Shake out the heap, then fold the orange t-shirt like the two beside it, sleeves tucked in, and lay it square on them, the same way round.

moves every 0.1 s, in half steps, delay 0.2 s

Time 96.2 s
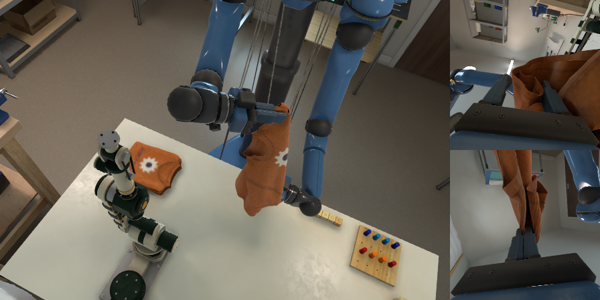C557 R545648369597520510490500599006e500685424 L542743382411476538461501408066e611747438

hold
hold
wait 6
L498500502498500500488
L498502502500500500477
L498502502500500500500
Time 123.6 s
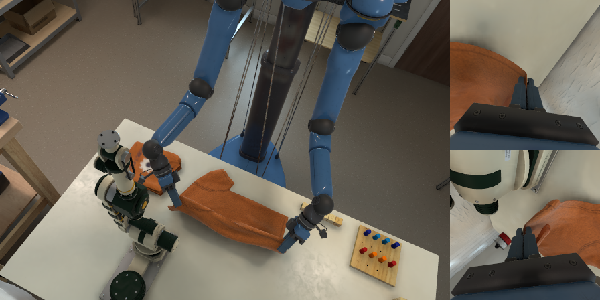C557 R480793371542568440491569571006e496744475 L575796332448570451485436424007e615748440

hold
hold
hold
hold
hold
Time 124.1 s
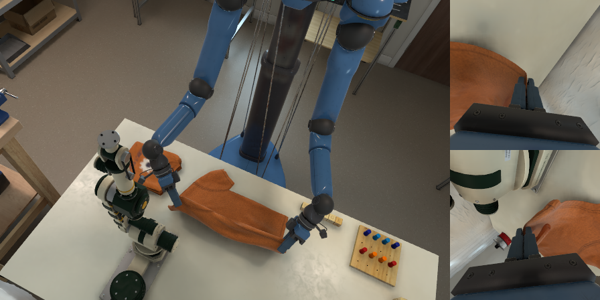C557 R480793371542568440491569571006e496744475 L575796332448570451485436424007e615748440

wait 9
R500502500 L500502500
R500514500e500514500 L500514500e500514500
R500530500e500532502 L500528500e500532500
R500542500e500542502 L500542500e500542502
R500550500e500542500 L500552500e500542500
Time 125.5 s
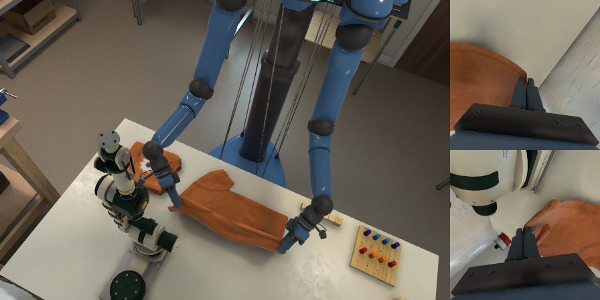C557 R480796371542568440490569571006e496745475 L575799332448570451485436424007e614749440

R500548500e500542500 L500550500e500542500
R500544500e500542500 L500544500e500542500
R500540502e500542500 L500538500e500542500
R500538502e500542502 L500538502e500542502
R500536500e500542502 L500536502e500542502
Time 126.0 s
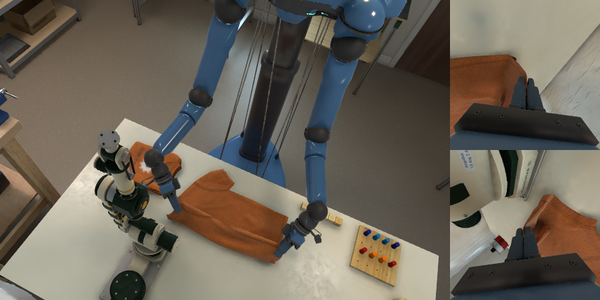C557 R480809371542568440491569571006e496756474 L575812332448570451485436424007e614761440

R500526500e502542502 L500528500e500540502
R500510500
hold
L502498502
hold
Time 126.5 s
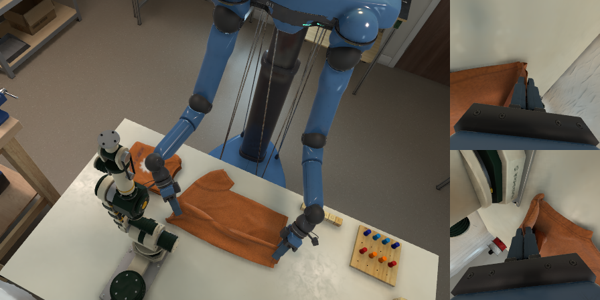C557 R480816371542568440491569571006e496767475 L575819332448570451485436424007e614771440

hold
hold
hold
hold
hold
hold
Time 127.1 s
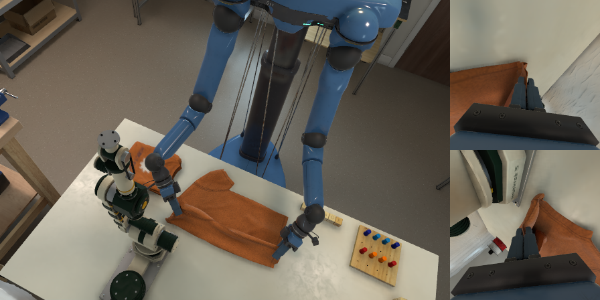C557 R480816371542568440491569571006e496766475 L575819332448570451485436424007e615770440

hold
hold
hold
hold
hold
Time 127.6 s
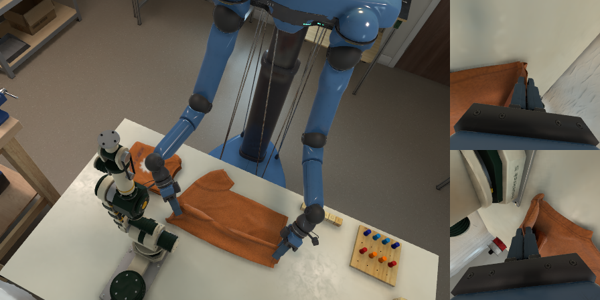C557 R480816371542568440491569571006e496766475 L575819332448570451485436424007e615770440

hold
hold
hold
hold
hold
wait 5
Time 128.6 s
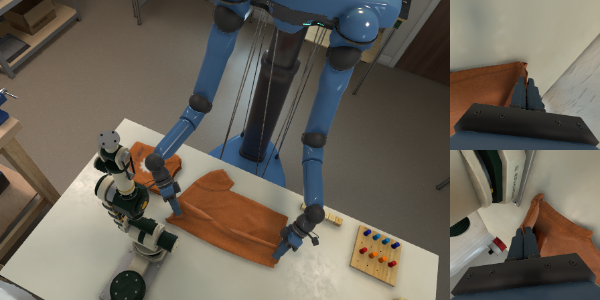C557 R480816371542568440491569571006e496766475 L575819332448570451485436424007e615770440

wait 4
R504488508500500502500 L502492504500500498500
R507476516 L504484506498498498500
R509474520498498504500 L506484508496498498500
R507478522 L508486508
R507484522498498504500 L506490508498500498500
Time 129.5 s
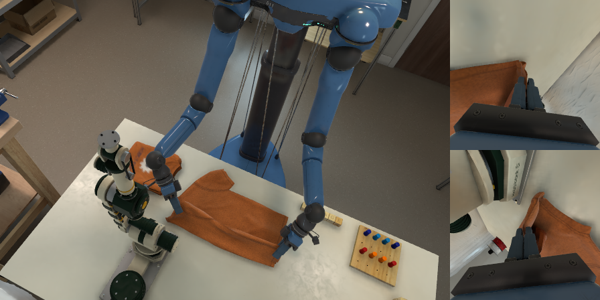C557 R481813373542568440490569571006e497767477 L575817333449570451485436425007e615771441

R509490522498498504500 L506494508496500498500
R511500525498498504500 L504500510496500498500
R511510527498498504500 L506506510496498496500
R509518522498498506500 L504510508
R505524516498498506500 L504514506496498498500
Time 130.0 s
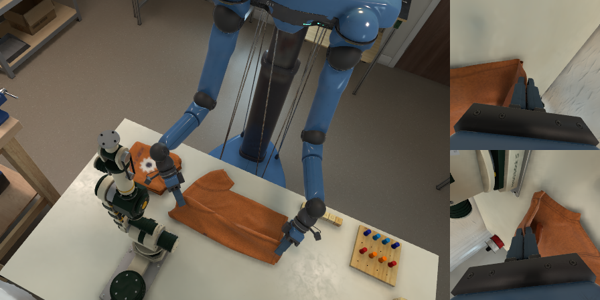C557 R483810379540568439486570570006e501771484 L577815335451570448484434427007e615772445

R500524502500498504500 L500514500
R495522486500498504500 L496514490496500498500
R489518473498498504500 L493512480
R488518467498498504500 L491512476498498498500
R488516465498498504500 L491510476496498498500
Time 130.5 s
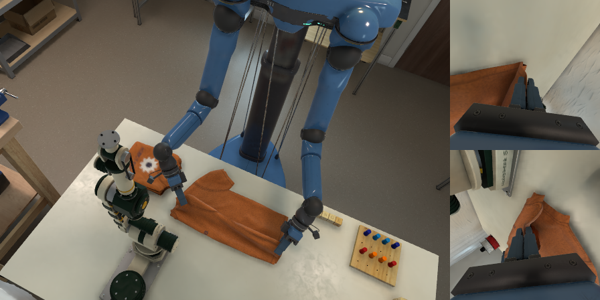C557 R484816381538569439481571568006e503772486 L577819335453569445483432429007e615773447

R487518469500498504500 L491510478496500498500
R487516473500500504500 L493510480498500498500
R489514475498500504500 L493510480498498498500
R491514476498498504500 L495510484498498498500
R491514478500498504500 L495508484498500498500
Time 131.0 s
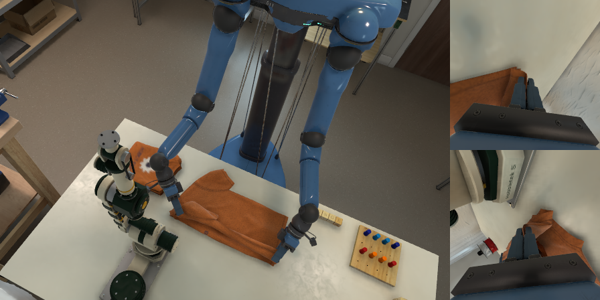C557 R481821372537570439478571567006e498768477 L575822329455569443482431430007e613771441

R491512480500500504500 L495510484498500498500
R493510482 L495510486
R496506490 L496504492498500498500
hold
hold
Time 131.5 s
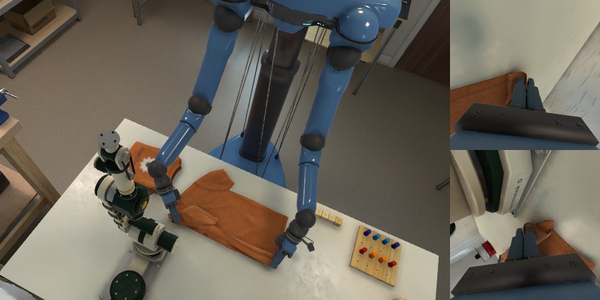C557 R478825366535570438475571566006e495764470 L573825324456569442482430431007e612768436

hold
R500500500
hold
hold
R502486498500508500500 L502488500502500500500
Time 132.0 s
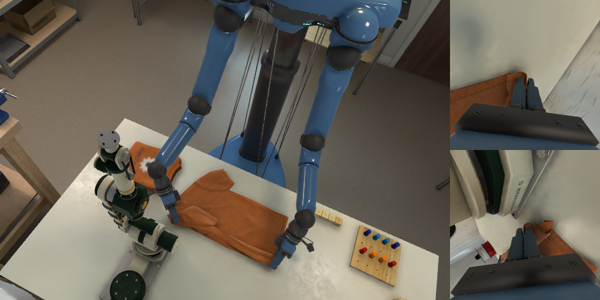C557 R478825366535570438475571566006e495763470 L573825324457568441481430432007e612768435

R502472498500516498500 L502474500504500498500
R502466498500520498500 L502470500506500498500
R502466496498520498500 L500472498508500498500
R500468494498522498500 L500474496508500496500
R498470494500524498500 L500474496506500496500
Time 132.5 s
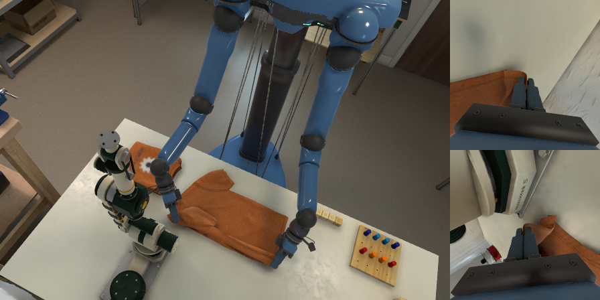C557 R478820365529570435483571569006e498766473 L573821324457570443480432430007e612768435

R498470492502524498500 L500478496506500496500
R498474494500526498500 L500482494508502496500
R496478494500526498500 L498486492508502496500
R496482492500526496500 L496490492508500498500
R495486488500520498500 L494494490506500498500
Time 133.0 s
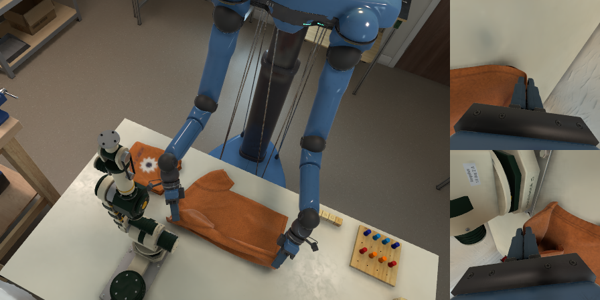C557 R478812364515570430500571571006e502769477 L573815323459576449478437425007e611766431

R493490486500514500500 L493498484504500498500
R489492475500508500500 L491504474
R488496467 L488506467
R487500469 L489508471
R491506478 L493512480
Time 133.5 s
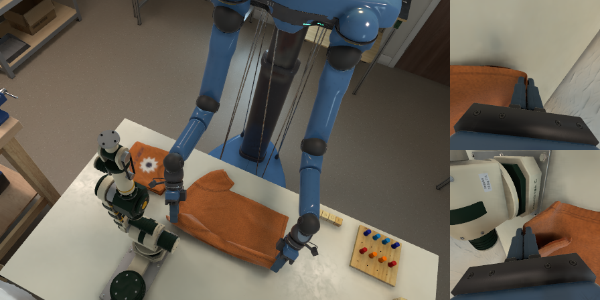C557 R476809360504570428513571570006e503768476 L571814318460579453477442422007e609762424

R495516486 L497516486
R496526492 L496518492
R498530498 L498520498
R500528502 L502518502
R500524504 L504518508
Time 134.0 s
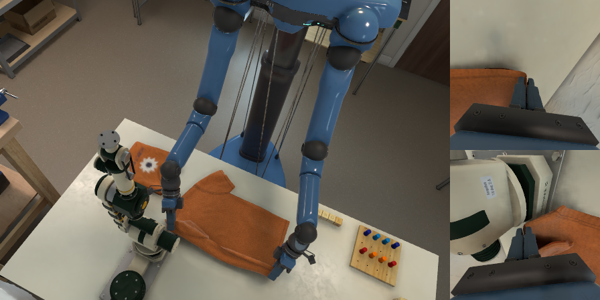C557 R474811354505570429513571570006e501765470 L569817313460579453477442422007e608757418

R502522504 L505516512
R502512504 L504508510
hold
R500504498
hold
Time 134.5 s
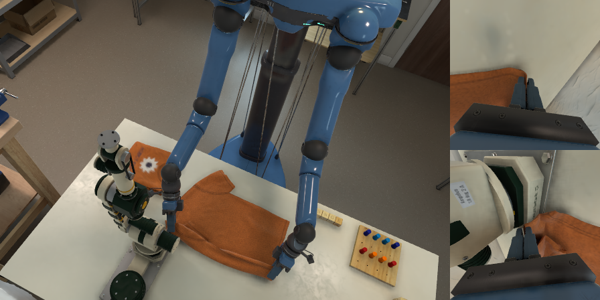C557 R474818354504570428513571570006e501765470 L570822315460579452477441422007e608758419

hold
hold
L500502498
L498502496
hold
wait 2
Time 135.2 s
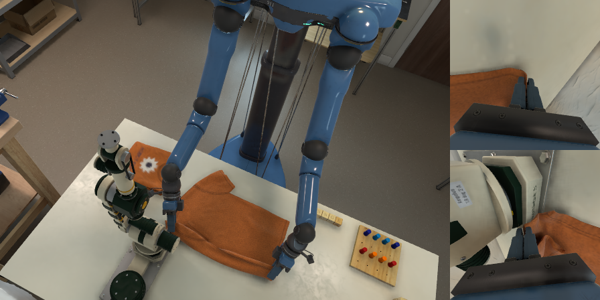C557 R474818354504570428513571570006e501765470 L570822314460579452477441422007e608758419

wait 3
R504502508500500498500 L502506502
R507504516 L504508504502502498500
R507504518 L506508506
R507502518500496500500 L506506508498500500500
R505502516500486502500 L506504508492498502500
R505502512500478504500 L504502506488498503500
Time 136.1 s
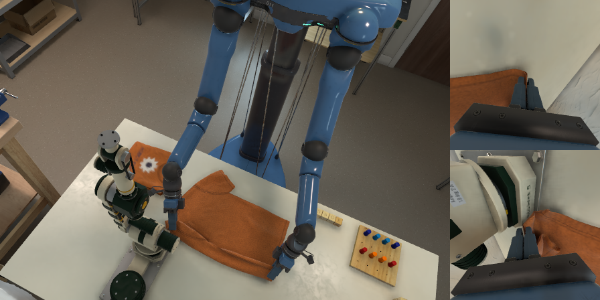C557 R475819357505570429513570570006e502766472 L570824315461579454476442422007e608758419

R504506510500474506500 L502500502486496503500
R504508508500474506500 L502500502486496503500
R504508508500474506500 L502500504486496503500
R505510512500476504500 L502500506486496501500
R505512512500484502500 L503502512490498502500
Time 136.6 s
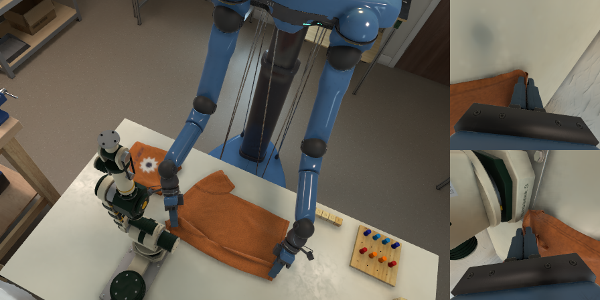C557 R477821360516570430497571571006e500766473 L571825316460573445479434428007e609763425

R505512514 L505502514
R505514514500498502500 L507502514
R505514512 L507502514
R504510508 L504502510
hold
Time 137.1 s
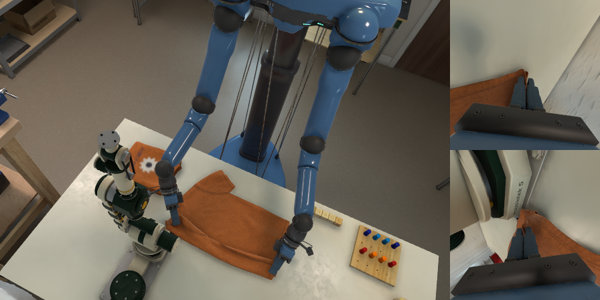C557 R478824364523571433486571569006e499766474 L573825319460568439482429432007e611766432

hold
hold
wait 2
R500498498 L502498502
hold
hold
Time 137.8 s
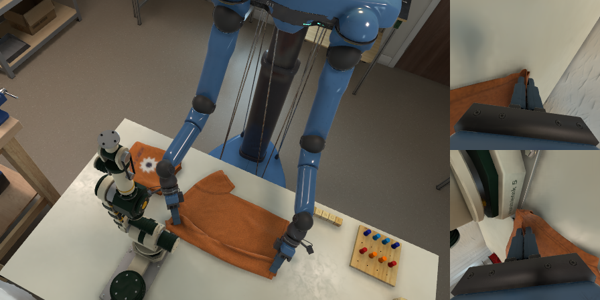C557 R478825365523571433486571569006e500767474 L573826320460568439482429432007e611767433

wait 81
R500500500500500500513 L500500500500500500512
hold
hold
L500498500
hold
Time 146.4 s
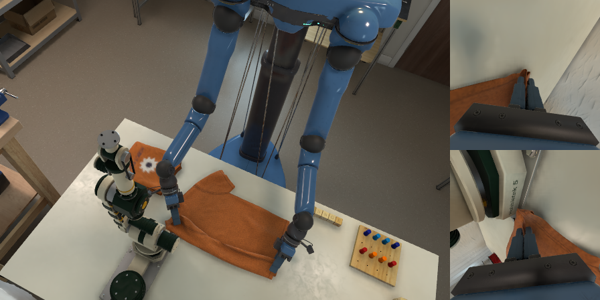C557 R478825364523571433486571569006e500767474 L573826321460568439482429432008e611767433

hold
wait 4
R498496504 L504496502
R489484520 L516484511
R480472533 L529472519
R478466539 L533466524
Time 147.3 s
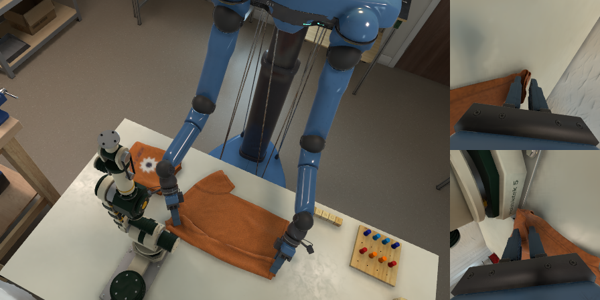C557 R478825365523571433486571569019e500767474 L573825321460568439481429432019e611767433

R480466535500500498518 L531468523500500500523
R489474525504504498500 L525474523504500498500
R495480516508510498500 L517478525508500496500
R501484512514516497500 L511482527512500493500
R506484510518520495500 L511482527516502491500
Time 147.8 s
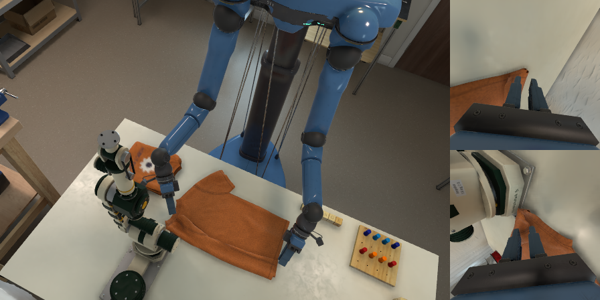C557 R473817374522571433487570570024e500770482 L581817327461569440481430432021e614771441

R506484510520522495500 L511482527518502491500
R508484510520524495500 L509482526520500491500
R510484508522524493500 L507482528521500489500
R510486506522524493500 L509482528521502489500
R512486507522524495500 L507484526521502489500
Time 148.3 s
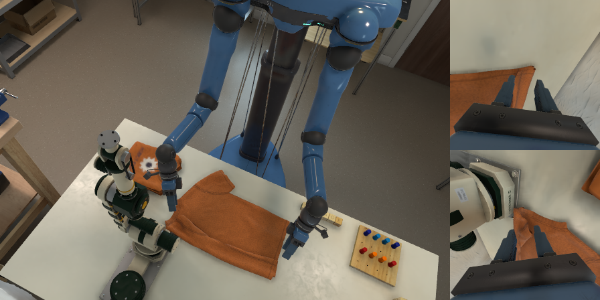C557 R474813377513581443505557582037e503770482 L584812334466581451476443422042e614771442

R514488507522524495500 L507484526521502489500
R514488505524526493500 L507484528523502489500
R516488505524526493500 L507484528523502489500
R516490505524526493500 L507486526523502489500
R518492505524526493500 L507488526523502489500
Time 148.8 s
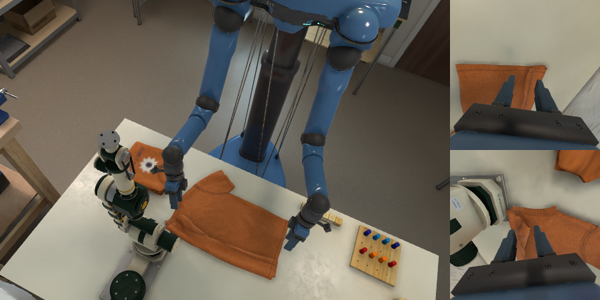C557 R478809378507591459528538588037e503768476 L586808342475592469469462413042e613770438

R518492503524526493500 L507490528523500489500
R518494503524526493500 L507492528523500489500
R516494503524526495500 L507494526523502489500
R516496503522526495500 L507494526521502489505
R516498499518526495500 L507496526516502491500
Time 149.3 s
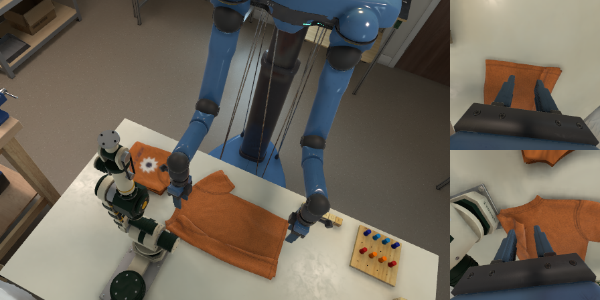C557 R482807380505598480552515584037e503764466 L588805350485598489466484407042e611767432

R514500499514528495500 L507498526512500493500
R514498497506532496500 L505500524506500494500
R514500495502534500500 L505500522500500496500
R514502495500534500500 L507502522498500496500
R514502495498534500500 L507502520
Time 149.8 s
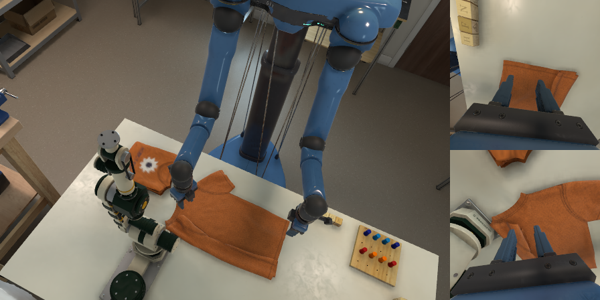C557 R486807379506600493571500570037e504759460 L590804356492600502464499407047e610766431

R514504495500532500500 L505504520500500496500
R514504493500530500500 L503506518
R512504493500530500500 L503506518498500498500
R512506493500530500500 L505506518498500496500
R514506493500530500500 L505506516
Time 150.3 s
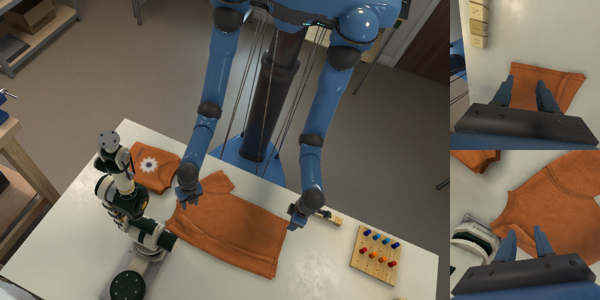C557 R490808378503600492590500544037e506760459 L591805362496600502464500407047e610769436

R514506493498528500500 L503508516500500498500
R512508493498528500500 L503508516498500498500
R512510493500528500500 L503508516498500498500
R510510492500526500500 L503510516500500498500
R510508494500522500500 L503510512500500498500
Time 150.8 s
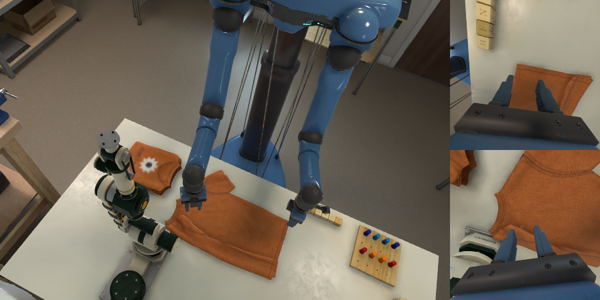C557 R494809375501600491599501517037e508759459 L593807366498600501464500407047e611771442

R506504496500512500500 L502504506
hold
L500500502
hold
hold
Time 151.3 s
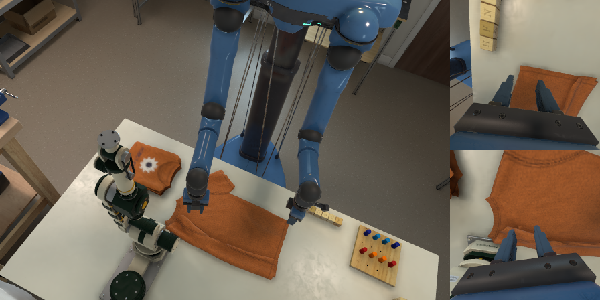C557 R496811374499600491600501498037e509759458 L593809369500600500464500407047e611772444

R502500506500498500508 L500498500500500500497
R517500527502490500500 L500500500500500500497
R532502552504482500500 L500502502
R539504566504476500500 L500504504
R541506570504472500500 L498506504
R543508574506472500500 L498510502
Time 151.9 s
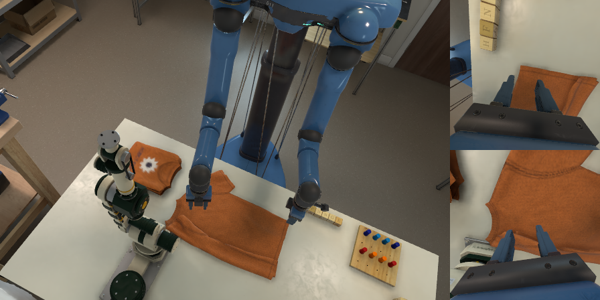C557 R500812380500600492600501505045e511762463 L593809369500600500464500407044e612772445

R544512576506472500500 L498514502
R543516574506470500500 L500518502
R543518574506468500500 L500520504
R541518574506470500500 L498522504
R539520572506472500500 L498524504
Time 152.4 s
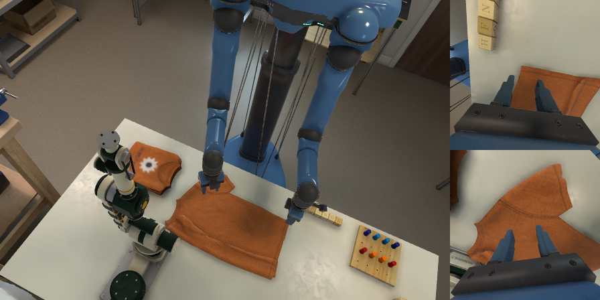C557 R511815400501600497595501532045e516771480 L593813370500600500464500407044e612772446

R537528566504476500500 L498530504
R533536560502478500500 L498538506
R530540553500482500500 L498544504
R526538547500484500500 L500542504
R515522529500490500500 L500526502
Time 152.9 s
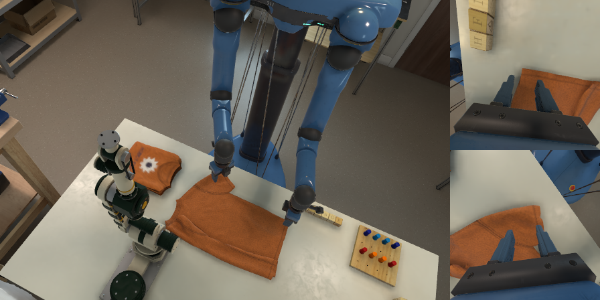C557 R522822419500600500583500555045e518775497 L592821371500600500464500407044e612773448

hold
R500500500
hold
R500502500 L500500500
R498508500 L500506500
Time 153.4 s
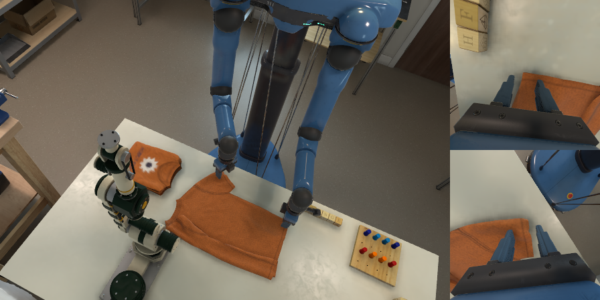C557 R525827425500600500579500562045e518776504 L592827372500600500464500407044e612773449

R498514500 L500512498
R498516500 L500516498
R496514498 L500516498
R498508498 L500508498
R500502500
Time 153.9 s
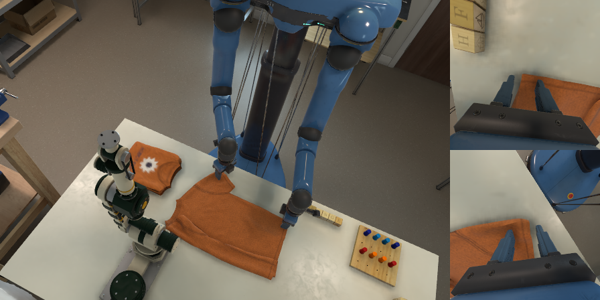C557 R525830425500600500579500562045e518776504 L592829371500600500464500407044e612773449

L500500500
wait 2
R500502500 L500502500
hold
R500502500 L500502500
L500504500500500498500
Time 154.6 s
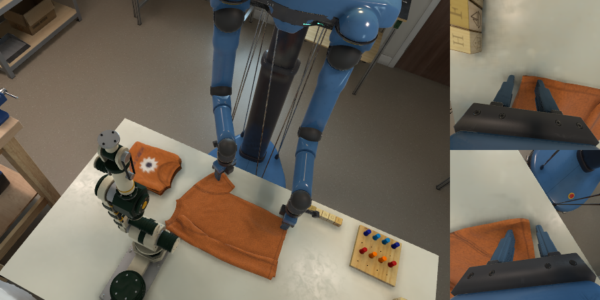C557 R525831425500600500579500562045e518776504 L592831371500600500464500407044e612773449

R500502500 L500504500
R500504500
hold
R500504500500500498492 L500504500500500500494
hold
hold
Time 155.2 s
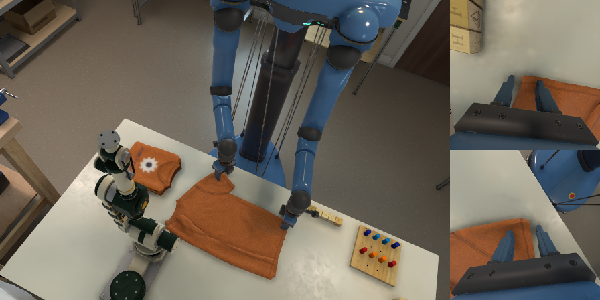C557 R525831425500600500579500562045e518776504 L592831371500600499464500407044e612773449

R500504502502500500500
R500504502502500500493 L500504502502500500492
hold
R502502500500500500497
R502502500500500500490
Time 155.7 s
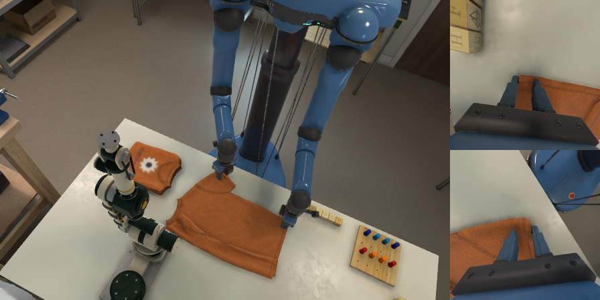C557 R524831425500600500579500562031e518776504 L592831371500600499464499407030e612773449

L502504502502500500490
R500504502502500498500 L502504502502500500490
hold
R500502500
R500502500500500500495 L500504500502500498495
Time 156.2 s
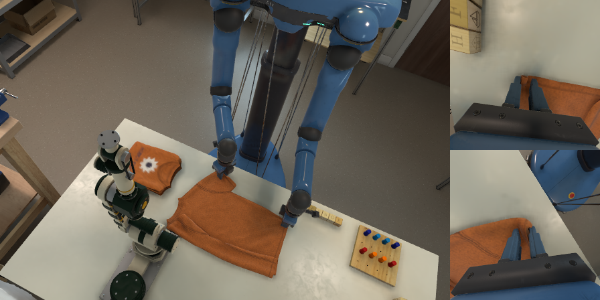C557 R525831425500600500579500562021e518776504 L592831371500600499464499407021e612773449

hold
hold
R500504502
R500504502502500500492 L500504502500500500492
R500504500502500500492 L500504502500500500492
hold
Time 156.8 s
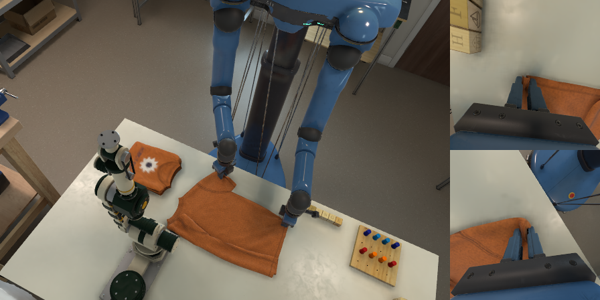C557 R525831425500600499579500562016e518776505 L592831371501600500464500407016e612773448

R500502500
L500506500
R500504500500500500495
hold
hold
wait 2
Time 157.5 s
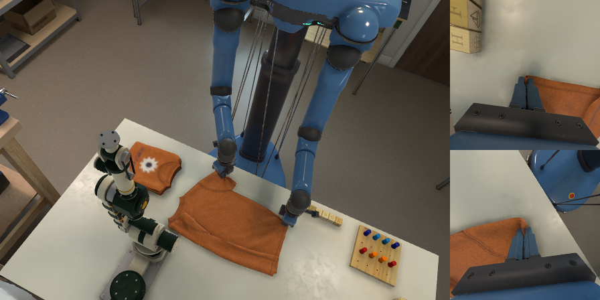C557 R525831425500600500579500562003e518776504 L592831371500600499464500407007e612773449

L502504502
hold
hold
L500506500
hold
L500504500
R500504500
hold
hold
L500506500
hold
hold
L500504500
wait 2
L500506500
hold
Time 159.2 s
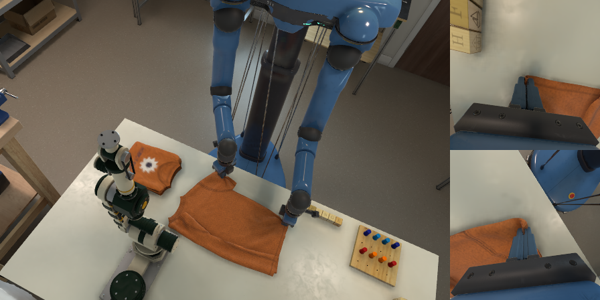C557 R525831425500600500579500562003e518776504 L592831371500600499464500407007e612773449

L500504500
hold
hold
L500506500
hold
hold
L500504500
hold
R500506500
R500504500 L500506500
hold
L500504500
hold
hold
L500506500
hold
hold
L500504500
hold
hold
L500506500
hold
L500504500
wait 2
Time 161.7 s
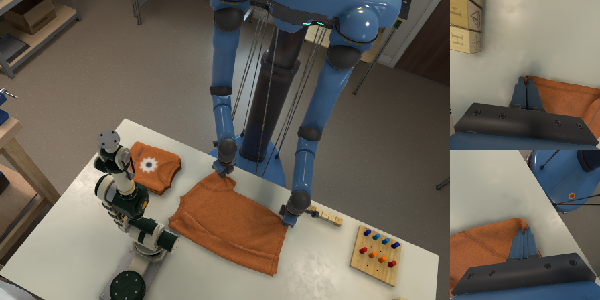C557 R525831425500600500579500562003e518776504 L592831371500600499464500407007e612773449

L500506500
hold
L500504500
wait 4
L500502500
hold
L500502500
hold
hold
R502496506 L504494506
R505486512500500498500 L505486512
R507486516 L505486516502502502495
R507488520 L507490518
